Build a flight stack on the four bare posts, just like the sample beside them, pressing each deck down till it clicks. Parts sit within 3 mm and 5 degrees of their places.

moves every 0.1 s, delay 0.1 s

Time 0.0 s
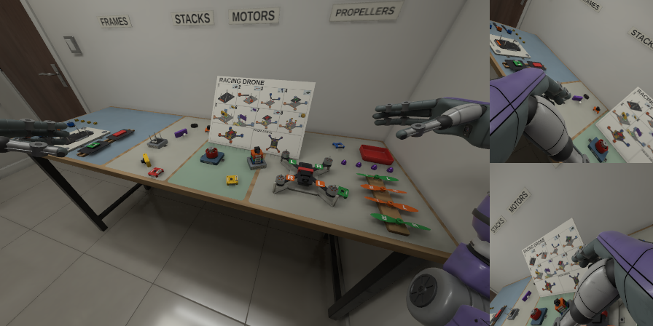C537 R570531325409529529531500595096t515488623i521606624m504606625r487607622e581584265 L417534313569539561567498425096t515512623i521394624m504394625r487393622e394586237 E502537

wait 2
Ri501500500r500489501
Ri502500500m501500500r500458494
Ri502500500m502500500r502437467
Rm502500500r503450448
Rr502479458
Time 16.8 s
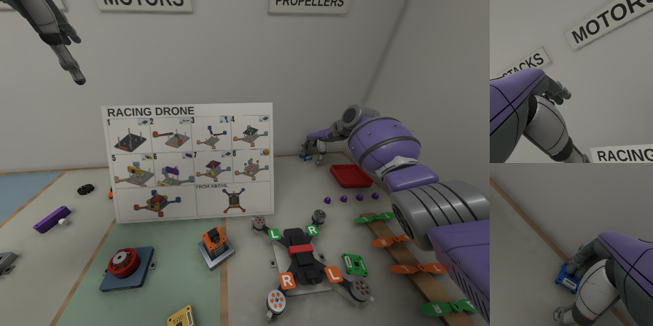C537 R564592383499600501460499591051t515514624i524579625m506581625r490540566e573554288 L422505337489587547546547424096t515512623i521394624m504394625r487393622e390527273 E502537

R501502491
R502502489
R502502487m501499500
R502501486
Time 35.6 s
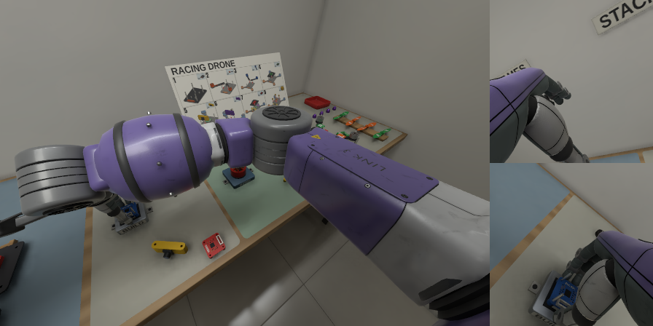C543 R427586303501600502444499583041t515511624i524568626m507567626r490541559e512539306 L389502305473587540569547445096t515512623i521394624m504394625r487393622e381524233 E482543

Rt500499500r500499505
Rt500503500i499505499r500499504
R500498500t500505500r500500503
R500492500t500505500
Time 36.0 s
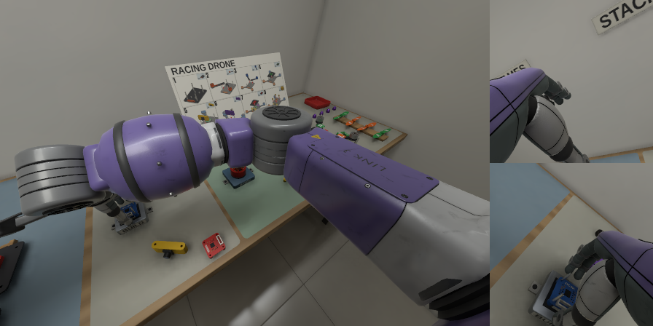C543 R427586303501600502444499583055t515509624i524579626m507579626r490540564e512539306 L389502305473587540569547445096t515512623i521394624m504394625r487393622e381524233 E482543

R500486501
R497488509500500501500
R493495517500500502500e501495501
R493502517
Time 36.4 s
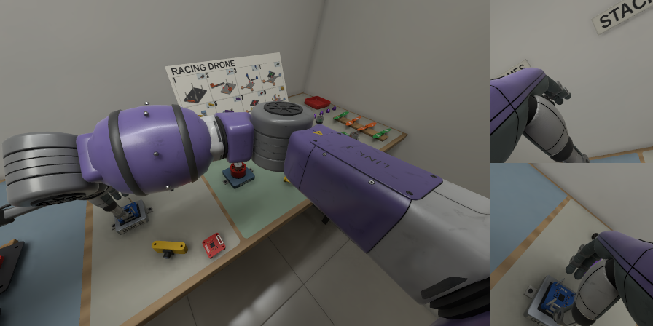C543 R426581304501600502444499583050t515514624i523579625m507579626r490540566e512537307 L389502305473587540569547445096t515512623i521394624m504394625r487393622e381524234 E482543

R495506512500500501500
R497509506
R499510502
R500510500
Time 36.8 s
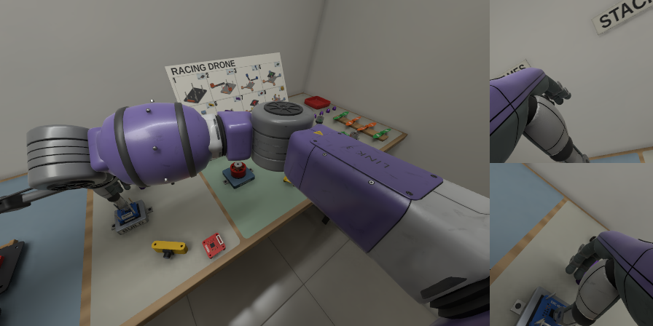C543 R424583309499600501444498583051t515514624i523579625m507579626r490540566e512538307 L389502305473587540569547445096t515512623i521394624m504394625r487393622e381524233 E482543

R500513500
R500516500
R501518500t501502500
R501517500t502503501
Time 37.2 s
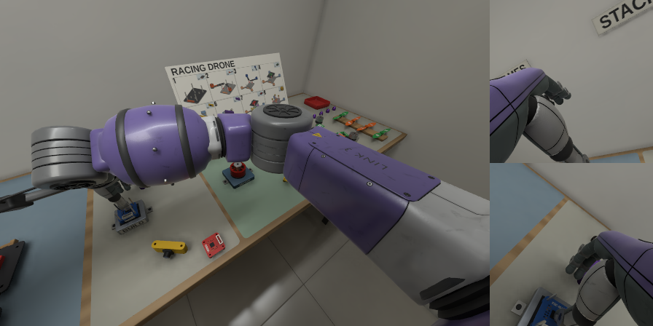C543 R423584310499600500444499583052t514513624i523579625m507579626r490540566e512539307 L389502305473587540569547445096t515512623i521394624m504394625r487393622e381525234 E482543

R501517500
hold
Rt503503501
R501515500
R501505500
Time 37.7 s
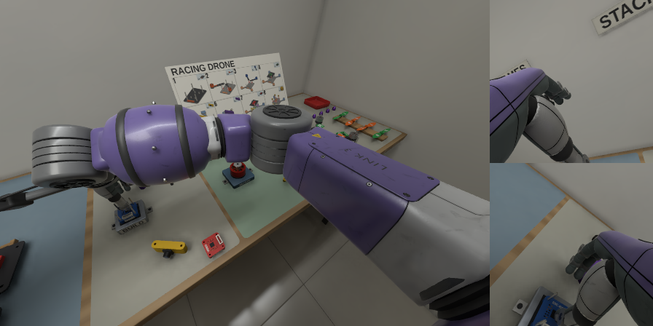C543 R423584310500600499444500583051t514513624i523579625m507579626r490540566e511539307 L389502305473587540569547445096t515512623i521394624m504394625r487393622e381525234 E482543

R501491501t504503501
R503472504504501504500t503502501e508483505
R509456508505501507500t500499500
R522457518509501512500t498498500
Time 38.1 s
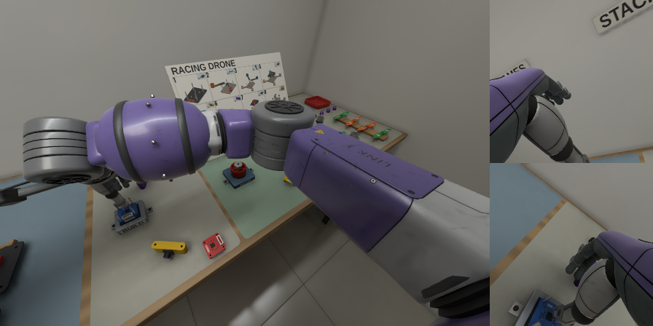C543 R425576310497600502444496583048t517516625i523579625m507579626r490540566e515533308 L389502305473588540569547445096t515512623i521394624m504394625r487393622e381524233 E482543

R534467530514502518500
R542482539518502521500
R545495541518503519500e569516510
R547501542516503513500e563515503
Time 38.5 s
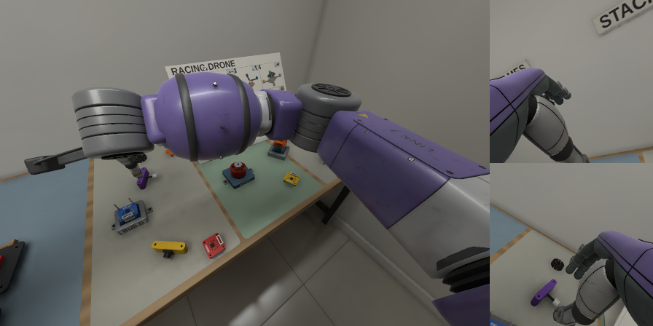C543 R438564324472593524451465580050t515514625i523579625m507579626r490540566e540536314 L389502305473587540569547445096t515512623i521394624m504394625r487393622e381524233 E482543

R547502542513503507500e557509498
R548502540509504501500e552502495
R551502538505504497500e549498492
R554500534503504495500e546493490
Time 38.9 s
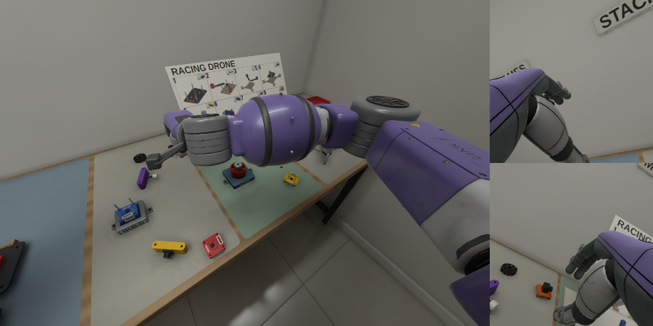C543 R456564340466585539459449575050t515514625i523579625m507579626r490540566e558538314 L389502305473587540569547445096t515512623i521394624m504394625r487393622e381525233 E482543

R555500530502504495500e545492487
R557500528502505495500e544493484
R557500526503505495500e542494481
R558501527503505495500e540495479
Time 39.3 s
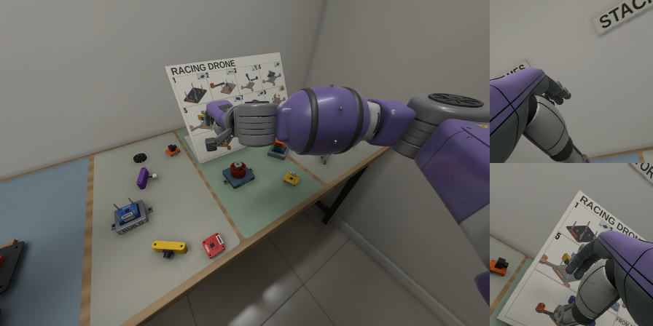C543 R479564354474586545460448576050t515514625i523579625m507579626r490540566e578535308 L389502305473587540569547445096t515512623i521394624m504394625r487393622e381524233 E482543

R556500526502504495500e536495478
R557500527502504494500e534494477
R558500527502504494500
R556500526502504495500
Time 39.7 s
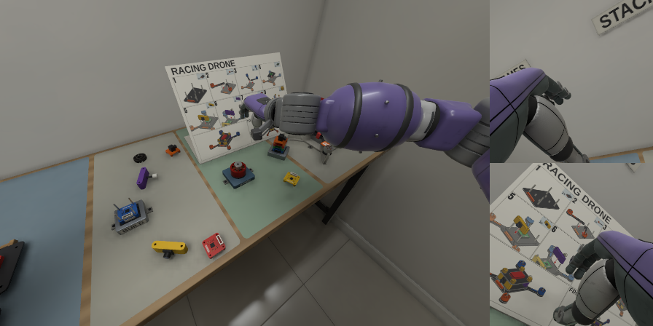C543 R507564367485585550460449576050t515514625i523579625m507579626r490540566e597532296 L389502305473587540569547445096t515512623i521394624m504394625r487393622e381524233 E482543

R558500527502505495500
R557500527501505495500
R558500527501505495500e516494483
R558500526502504495500
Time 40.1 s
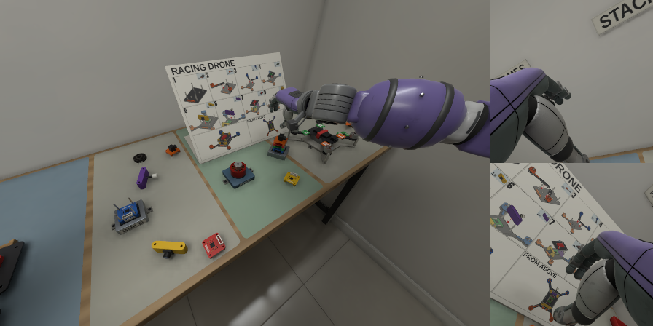C543 R529564377494585552461450577050t515514625i523579625m507579626r490540566e604532290 L389502305473587540569547445096t515512623i521394624m504394625r487393622e381524233 E482543

R558500523501504495500
R560501521499504495500
R560499518497504496500
R557499513490504497500
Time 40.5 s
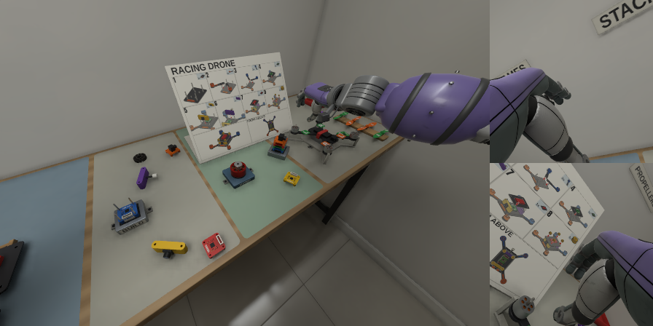C543 R555564387503585553462452579050t515514625i523579625m507579626r490540566e609530283 L389502305473587540569547445096t515512623i521394624m504394625r487393622e381524234 E482543

R554498511483503499500
R549499509479502501500
R547501508478502503500e487490517
R545504507478501504500e479491524
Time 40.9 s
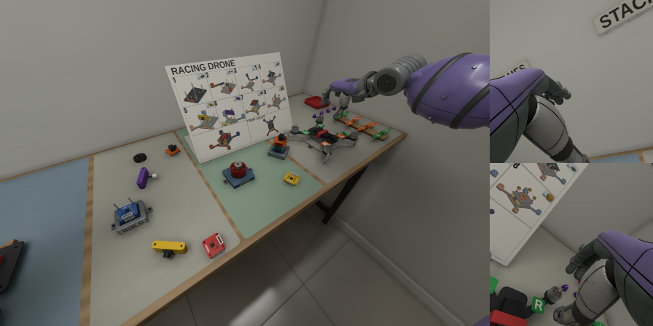C543 R581564392506596529466475591050t515514625i523579625m507579626r490540566e607527286 L389502305473587540569547445096t515512623i521394624m504394625r487393622e381524233 E482543

R540514506482501504500e476497526
R535527505486501503500
R526532503491501502500
R514531501496501501500
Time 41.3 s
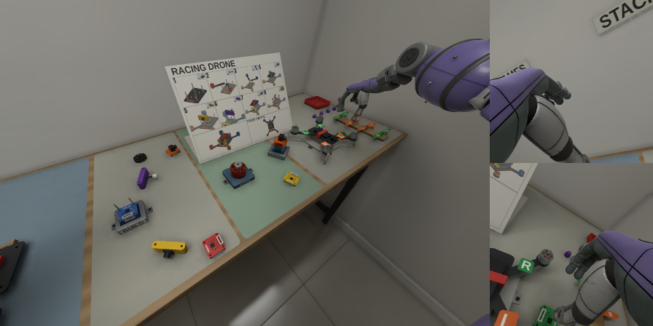C543 R595571393500600506468494595050t515514625i523579625m507579626r490540566e599527295 L389502305473587540569547445096t515512623i521394624m504394625r487393622e381524233 E482543

R506522500
R502510500
hold
hold
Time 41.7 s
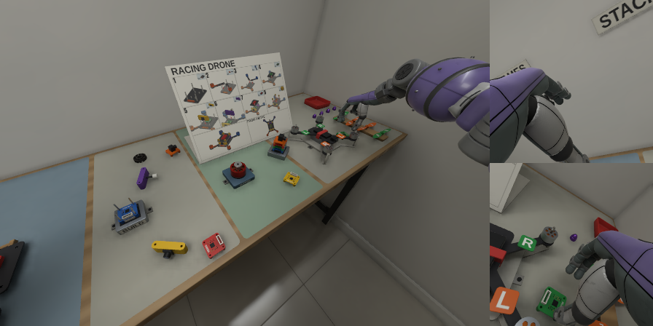C543 R599580393499600502468497595050t515514625i523579625m507579626r490540566e595531297 L389502305473587540569547445096t515512623i521394624m504394625r487393622e381524233 E482543

R500508500
R500517499
R500521499
R501521500
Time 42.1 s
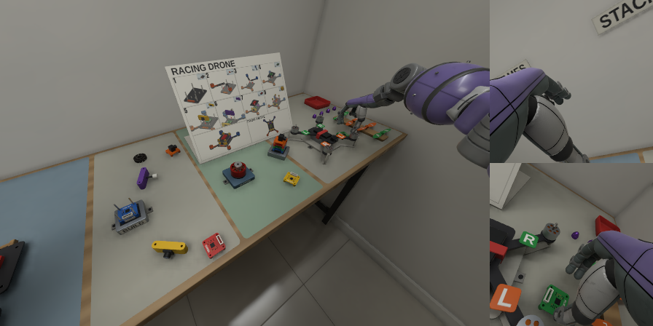C543 R599585393499600503469497595050t515514625i523579625m507579626r490540566e596533297 L389502305473587540569547445096t515512623i521394624m504394625r487393622e381524233 E482543

R500516500
R500512500
R500508500
R500506500
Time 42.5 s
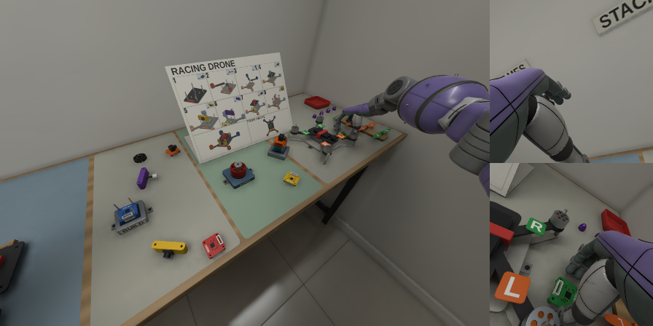C543 R599590393499600503469497595050t515514625i523579625m507579626r490540566e595535297 L389502305473587540569547445096t515512623i521394624m504394625r487393622e381524233 E482543

hold
hold
hold
Rt500503500i500498501m500497500
Rt500505500i500495501m500495500
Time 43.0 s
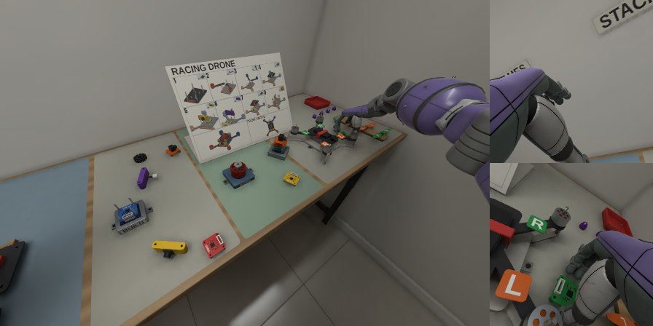C543 R599591393499600502469497595050t515514625i523579625m507579626r490540566e595536298 L389502305473587540569547445096t515512623i521394624m504394625r487393622e381524234 E482543

R500503500500500500500i500495500m500494500
Rt500505500i500493500m500494500
Rt500506500i500493500m500494500
R500503501i500494500m500494500
